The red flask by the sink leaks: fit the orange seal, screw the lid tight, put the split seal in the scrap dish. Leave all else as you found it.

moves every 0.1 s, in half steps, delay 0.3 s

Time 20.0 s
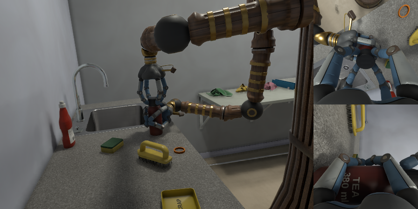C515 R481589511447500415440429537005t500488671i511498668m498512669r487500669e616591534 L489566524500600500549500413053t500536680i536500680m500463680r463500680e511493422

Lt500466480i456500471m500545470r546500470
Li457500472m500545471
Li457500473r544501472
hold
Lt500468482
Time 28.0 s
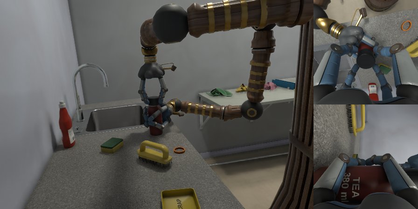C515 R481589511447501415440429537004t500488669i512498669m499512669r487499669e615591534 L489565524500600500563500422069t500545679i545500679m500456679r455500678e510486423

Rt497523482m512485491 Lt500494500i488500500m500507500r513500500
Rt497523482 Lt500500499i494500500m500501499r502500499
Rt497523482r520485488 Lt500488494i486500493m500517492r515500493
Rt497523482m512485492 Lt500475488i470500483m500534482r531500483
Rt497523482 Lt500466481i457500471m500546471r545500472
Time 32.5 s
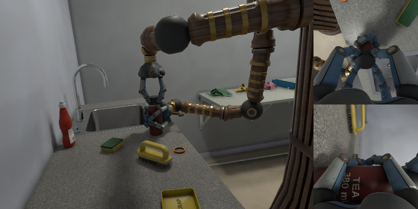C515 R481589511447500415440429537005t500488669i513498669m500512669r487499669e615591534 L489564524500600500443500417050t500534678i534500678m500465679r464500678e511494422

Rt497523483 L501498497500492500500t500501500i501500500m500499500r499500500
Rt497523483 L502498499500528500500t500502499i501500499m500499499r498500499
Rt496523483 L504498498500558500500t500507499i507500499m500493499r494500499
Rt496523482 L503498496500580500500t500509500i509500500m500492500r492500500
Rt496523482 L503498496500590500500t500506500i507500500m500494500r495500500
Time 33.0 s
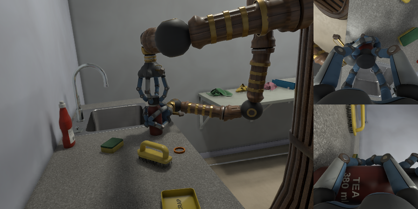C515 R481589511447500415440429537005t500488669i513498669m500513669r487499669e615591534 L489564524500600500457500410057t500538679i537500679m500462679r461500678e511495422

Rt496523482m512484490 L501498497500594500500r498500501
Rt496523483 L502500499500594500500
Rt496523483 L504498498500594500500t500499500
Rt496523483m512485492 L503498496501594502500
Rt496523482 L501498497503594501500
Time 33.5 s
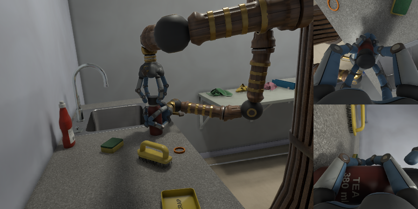C515 R481589511447500415440429537004t500488669i513498669m500512669r487499669e615591534 L489564524500600500406500465070t500545678i545500678m500455679r455500679e511492423

Rt496523482 L501498497500594500500
Rt496523482 L501498497500594500500e500500504
Rt496522483m512484491 L504498498500594500500
Rt496522483 L504498498500594500500
Rt496522483 L504498498500594500500
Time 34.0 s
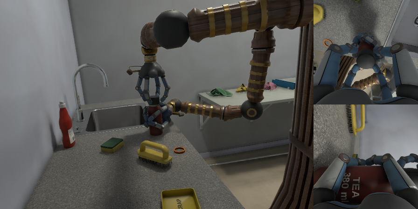C515 R481589511447500415440429537005t500488669i513498669m500512669r487499669e615591534 L489564524500600500415500552069t500544678i545500678m500455679r455500679e511490422

Rt496523483 L503498496502594499500
Rt496523483 L501498497502594499500
Rt496522483 L501498497501594502500
Rt496522483 L502498499501594502500
Rt496522483 L502498499500594500500e501502502
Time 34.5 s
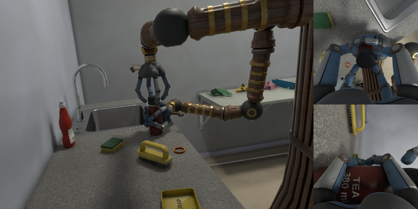C515 R481589511447500415440429537005t500488669i513498669m500512669r487499669e615591534 L489564524501600500488500599069t500544678i545500678m500455679r455500679e510488422

Rt496522483 L503498496500594500500
Rt496522483 L503498496500594500500
Rt496522483 L501498497500594500500
Rt496522483 L502498499500594500500
Rt496522483 L504498498500594500500
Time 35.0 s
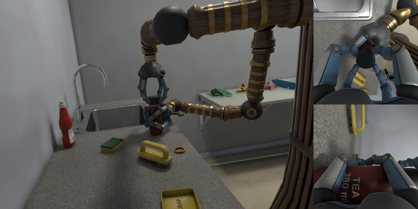C515 R481589511447500415440429537005t500488669i513498669m500512669r487499669e615591534 L489564524500600500576500565069t500544678i545500678m500455679r455500679e510487422

Rt496522483 L504498498500594500500
Rt496522483 L501498497500594500500
Rt496522483 L501498497500594500500e501506502
Rt496522483 L501498497500594500500
Rt496522483 L503500496500594500500
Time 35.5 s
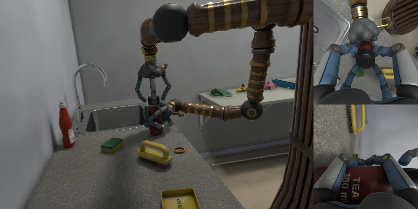C515 R481589511447500415440429537005t500488669i513498669m500512669r487499669e615591534 L489564524500600500599500489069t500544678i545500678m500455679r455500679e510485422

Rt496522483 L504498498500586500500
Rt496522483 L502498499500574500500t500501501r501500500
Rt496522483 L502498499500552500500t500495501i495500501m500506501r507500500
Rt496522483 L503498496500528500500t500489500i489500500m500511500r512500500
Rt496522483 L503498496t500487500i489500500m500512500r512500500
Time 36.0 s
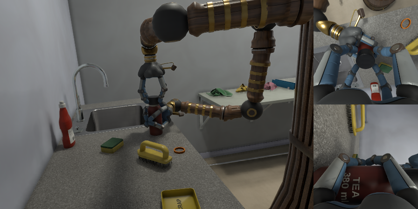C515 R481589511447500415440429537005t500488669i513498669m500512669r487499669e615591534 L489564524500600500559500419070t500545679i545500678m500455679r455500679e510485422

Rt496522483 L501498497500502500500t500494500i488500500m500507500r506500500
Rt496522483 Lt500499499i498500499m500503498r503500498
Rt496522483 Lt500486492i480500490m500522489r522500489
Rt496522483 Lt500474486i465500479m500538479r538499478
Rt496522483 L504498498t500468481i456500471m500546471r546499470
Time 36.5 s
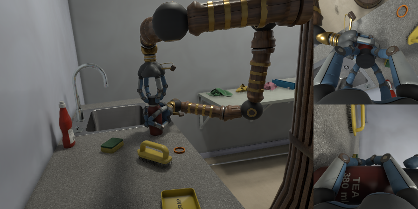C515 R481589511447500415440429537005t500488669i513498669m500512669r487499669e615591534 L489564524500600500548500412055t500536680i537500680m500462680r463500680e510485423

Rt496522483 L504498498501494502500t500469482r545499471
Rt496522483 L504496498501472502500i457500473
Rt496522483m513484490 L502496499500446500500t500470483r544499472
Rt496522483 L502496499500426500500
Rt496522483 L502496499500414500500e501508502
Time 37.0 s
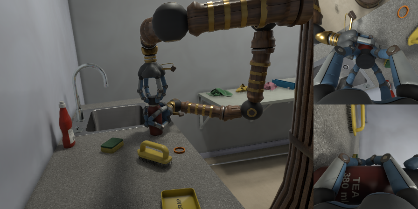C515 R481589511447500415440429537005t500488669i513498669m500512669r487499669e615591534 L489564524500600500556500417051t500534678i535500678m500464678r465501678e510485422

Rt496522483m513485492 L502496499500408500500
Rt496522483r520484487 L503496496500406500500
Rt496522483 L503496496500408500500
Rt496522483m513484491 L501496497500408500500
Rt496522483m513484490r520485488 L501496497501408502500e501512502
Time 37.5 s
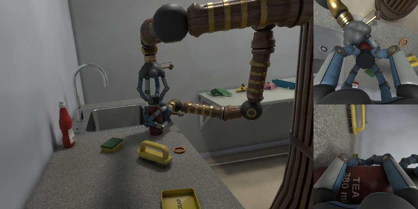C515 R481589511448500415439430537005t500488669i513498669m500512669r487499669e615592534 L489564524500600500599500483051t500534678i535500678m500464678r465501678e510486423

Rt496522483 L503496496501408502500
Rt496522483 L503496496500408500500
Rt496522483 L501496497500408500500
Rt496522483m513485492 L502496499500408500500
Rt496522483 L504496498501408502500
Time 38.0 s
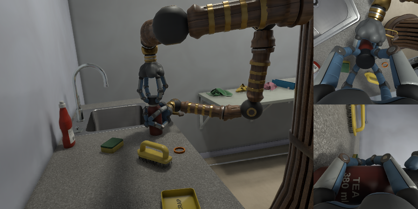C515 R480589511448501415439429537004t500488669i513498669m500512669r487499669e615591534 L489564524500600500570500571051t500534678i536500678m500464678r465501678e510487422

Rt496522483 L503496496501408502500
Rt496522483m512484491 L503496496500408500500
Rt496522483 L503496496500408500500i457499473r544498472
Rt496522483 L503496496500408500500
Rt496522483i482508490 L503496496500408500500
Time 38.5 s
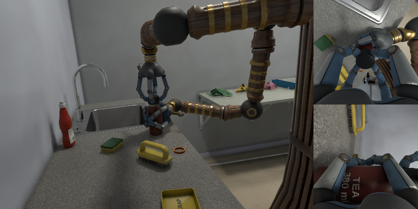C515 R481589511447501415440429537005t500488669i513498669m500513669r487499669e615591534 L489564524500600500499500600051t500534678i536500678m500464678r466501678e510488422

Rt496522483 L504496498500406500500e501510502
Rt496522483m512484490 L504496498500406500500
Rt496522483 L504496498500408500500
Rt496522483 L503498496500408500500
Rt496522483m512485491 L504496498500408500500e502514504
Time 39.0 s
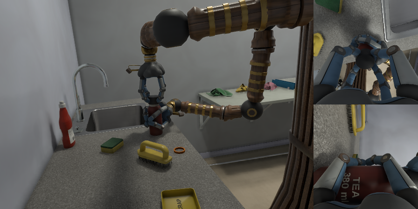C515 R481589511447500415440429537004t500488669i513498669m500512669r487499669e616591534 L489564524500600501422500562051t500534678i536500678m500464678r466500678e511489422

Rt496522483 L505496497499408498500
Rt496522483m512485492 L504498498500408500500
Rt496522483 L504498498498408501500
Rt496522483 L504496498500408500500i457498473
Rt496522483 L504496498500408500500
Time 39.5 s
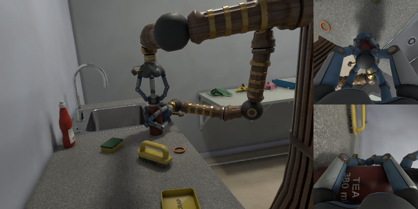C515 R481589511447500415440429537004t500488669i513498669m500512669r487499669e616591533 L488564524500600500404500471051t500534678i536500678m500464678r465500678e511492422

Rt496522483 L504498498500408500500
Rt496522483 L504498498500416500500
Rt496522483 L504498498500428500500
Rt496522483 L504496498500450500500
Rt496522483 L504496498500478500500
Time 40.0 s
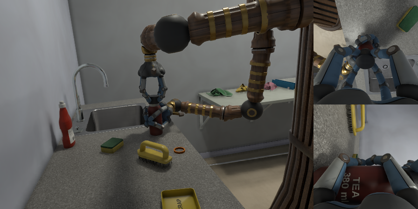C515 R481589511447500415440429537004t500488669i513498669m500512669r487499669e615591534 L489563524500600500452500412050t500534678i535499678m499463678r465501678e511493422

Rt496522484 L504494498
Rt496522484 L504492498
Rt496522483 L501492497t500471484m502546471r544497472
Rt496522483
Rt496522484m513484491
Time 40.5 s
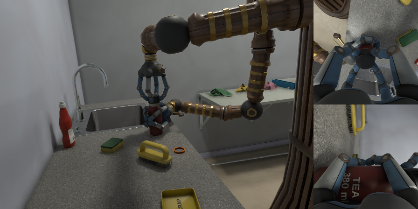C515 R481589511447500415440429537004t500488669i513498669m500512669r487499669e616591534 L489563524499600500473500404050t500534678i535499678m499463678r465501678e511493422

Rt496522484
Rt496522484
Rt496522483m512484490 L504490498
Rt496522483 L504476498
Rt496522483 L503454496
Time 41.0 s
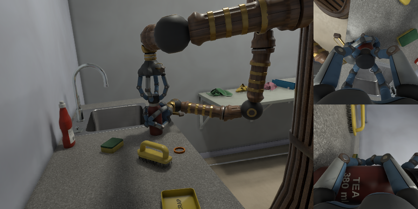C515 R481589511447500415440429537005t500488669i513498669m500512669r487499669e615591534 L489562524500600500472500404050t500534678i536500678m500463678r466500678e511493422

Rt496522483m512485491 L501434497
Rt496522483m512485492 L486438496502506499500t500474486i454493472m506546471r538495476e498476508
Rt496522483 L465464494499518498500t500477487i452492470m510546471r534495479
Rt496522483 L446496493499528498500i450491469m513546470r530494481
Rt496522483 L434520493500534500500t500479488i450491468m515546470
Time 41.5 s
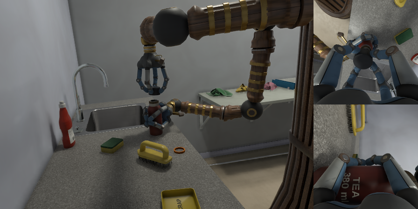C515 R481589511447500415440429537004t500488669i513498669m500512669r487499669e615591534 L488550524500600500471500404045t500528676i541504680m492463678r474502675e510487422

Rt496522484 L429536491501538502500
Rt496522484 L429540491501538502500t500480489m517546470r529495483
Rt496522484 L431538490501538502500
Rt496522483 L432538492501538502500t500481489i449490467m518547469r528495483
Rt496522483 L436542492501536502500i449489467m518547469r527495484
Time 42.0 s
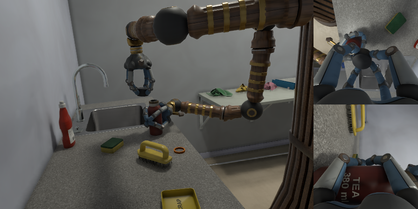C515 R481589511447500415440429537004t500488669i513498669m500512669r487499669e615591534 L470555523501600500442500418045t500528676i541503680m493463678r474501675e511488427

Rt496522483 L443548492502536504500
Rt496522484 L450560493502532504500t500482490i448488467m519547469r525495486
Rt496522484 L458576494499522503500
Rt496522484 L469590494499510503500i448487466m521547468r524495487
Rt496522483 L485602497
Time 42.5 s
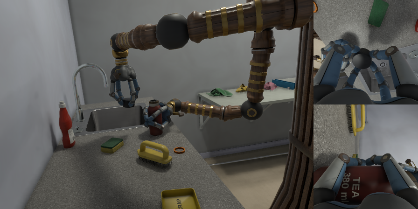C515 R481589511447500415440429537004t500488669i513498669m500512669r487499669e615591534 L451570521502600500417501444045t500528676i542504680m494463678r475501675e513492436

Rt496522483 L495600496t500483491i448486465m521547467r523496488
Rt496522483 L503592496i447485465m521548467r521497489
Rt496522484m512484491 L503574496
Rt496522484 L504552498i447483464
Rt496522483 L503534496t500484492r520498490
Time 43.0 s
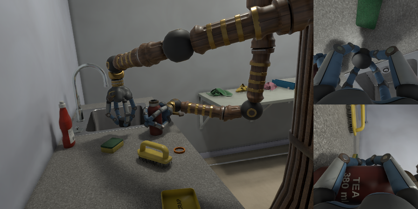C515 R481589511447500415440429537004t500488669i513498669m500512669r487499669e615591534 L448594521501600500416501446046t500528676i542505680m497462679r475500675e518504447

Rt496522483 L505526497501502502500
Rt496522483 L505516497t500492496i468490485m506529485r510499495
Rt496522484 L503504496t500500499i499500500m500501500r501500500
Rt496522484 L503498496t500501500i501500500m501499500r499500500
Rt496522483 Lt500501500i501500500m502499500r499499500
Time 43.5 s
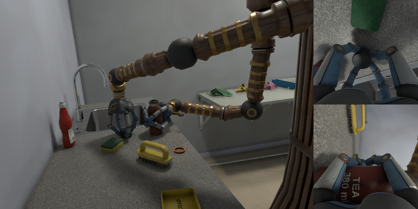C515 R481589511447500415440429537004t500488669i513498669m500512669r487499669e615591534 L448604521501600500415501447046t500528676i543505680m496462679r475500675e521509450

Rt496522483 Lt500501500i501500500m502499500r499499500
Rt496522483 Lt500502500i502499500m501498500r498499500
Rt496522483 Lt500510501i505497499m503493500r486500501
Rt496522483 Lt500511502i505495499m504493500r485500502
Rt496522483 Lt500510502i502496499
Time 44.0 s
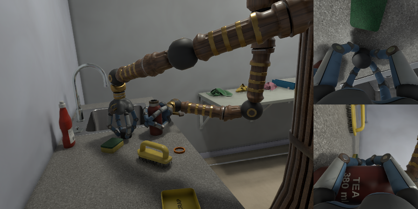C515 R481589511447500415440429537004t500488669i513498669m500512669r487499669e615591534 L448604521500600500415500447052t500531676i546505680m496459679r472500676e521509450

Rt496522483 Lt500506501i498498499m502500499r493500501
Rt496522483 Li496499499r496500501
Rt496522483 Li496499500m500502500
Rt496522483
Rt496522483
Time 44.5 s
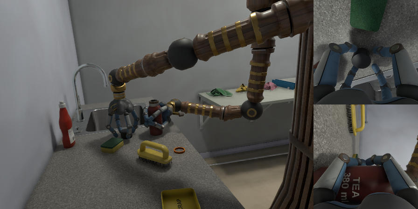C515 R481589511447500415440429537004t500489669i513498669m500512669r487499669e615591534 L448605521500600500415500447070t500544678i548501679m500454679r457500678e521509450

Rt496522483
Rt496522483
Rt496522483
Rt496522483
Rt496522484 L505498497
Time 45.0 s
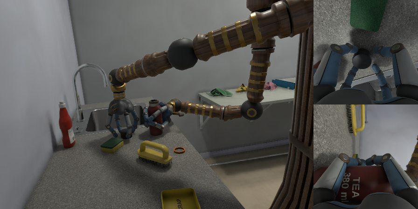C515 R481589511447500415440429537004t500489669i513498669m500512669r487499669e615591534 L448604521500600500415500447070t500544678i545500679m500455679r456500678e521509450

Rt496522484m512484490
Rt496522484
Rt496522483
Rt496522483m512485491 L504494495
Rt496522484m512485492 L504484495
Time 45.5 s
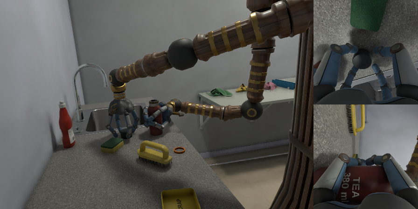C515 R481589511447500415440429537004t500488669i513498669m500512669r487499669e615591534 L448605521500600500415500447070t500544678i545500679m500455679r456500678e521509450

Rt496522484 L503472496
Rt496522484r521484487 L504456498
Rt496522484 L504440498
Rt496522484 L503426496
Rt496522484 L504414498
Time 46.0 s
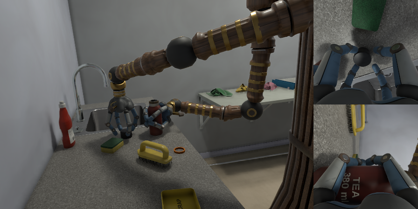C515 R481589511447500415440429537004t500488669i513498669m500512669r487499669e615591534 L448599521500600500415500447070t500544678i545500679m500455679r456500678e519506447

Rt496522484 L505406497
Rt496522484 L511402499
Rt496522484 L524404498500502500500
Rt496522484 L544412501499506498500t500498501i497500500m500503500r502500501
Rt496522484 L563426502499514498500t500498499i494500498m500506498r504500499e491476466
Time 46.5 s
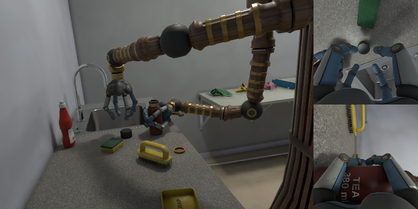C515 R481589511447500415440429537004t500488669i513498669m500512669r487499669e615591534 L449573521500600500415500447070t500544678i545500679m500455679r456500678e514495439

Rt496522484 L578440505501522497500t500488496i481500493m500519493r518500494e491486464
Rt496522484 L587452505501522497500t500497499i496500499m500504499r504500499e493492467
Rt496522484 L591458505499522498500t500491498i488500496m500512496r512500496
Rt496522484 L594462505499522498500t500505503i509500504m500491504r491500504
Rt496522484 L592468506501520497500r492500503
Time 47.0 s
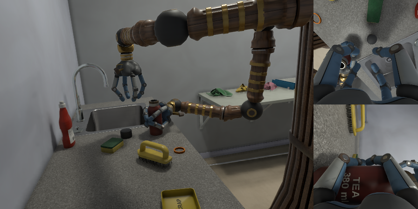C515 R481589511447500415440429537004t500488669i513498669m500512669r487499669e615591534 L466557522499600500409500459049t500536676i533500675m500467675r467500675e511488427

Rt496522484 L578484505501518497500
Rt496522484 L562504505499514498500r496500501
Rt496522484 L538518502499508498500
Rt496522484 L516522500
Rt496522484 L504514498501500497500
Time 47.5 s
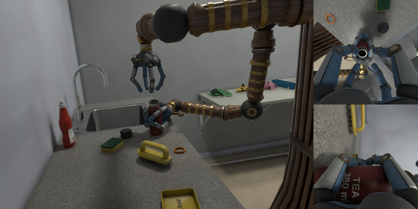C515 R481589511447500415440429537004t500488669i513498669m500512669r487499669e615591534 L487551524499600500403499475062t500541679i541500679m500459679r459500679e510486422

Rt496522484 L501504497
Rt496522484
Rt496522484
Rt496522484
Rt496522484
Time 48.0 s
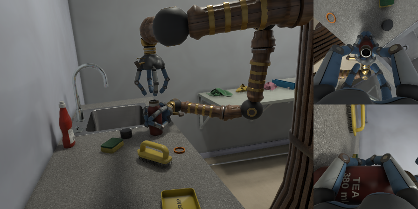C515 R481589511447500415440429537004t500488669i513498669m500512669r487499669e615591534 L489555524500600500403500476063t500541679i541500679m500459679r458500679e510488422

Rt496522484
Rt496522484 L501500497
Rt496522484
Rt496522484
Rt496522484
